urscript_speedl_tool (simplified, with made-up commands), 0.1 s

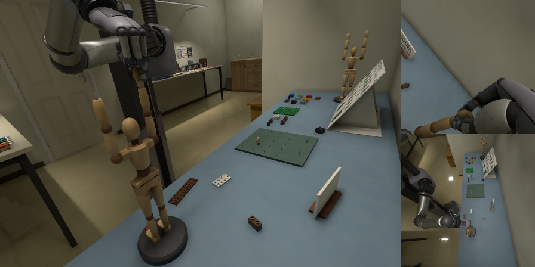R -117 28 357, 0 100 0, 77 0 -64, 0, tips 13 31 105, 14 48 106, 5 37 56, -8 35 50. Base. Camera 1143, -5 40 91, 99 12 0

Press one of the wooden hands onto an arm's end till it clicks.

speedl(in_tool([0.002, 0.001, 0.018, 0.00, 0.00, 0.00]), a=5)
rq_move(255)
set_thumb([0.000, 0.000, 0.000])
set_index([0.000, 0.000, 0.000])
set_middle([0.000, 0.000, 0.000])
set_ring([0.000, 0.010, -0.008])
set_base([0.000, 0.000, 0.00])
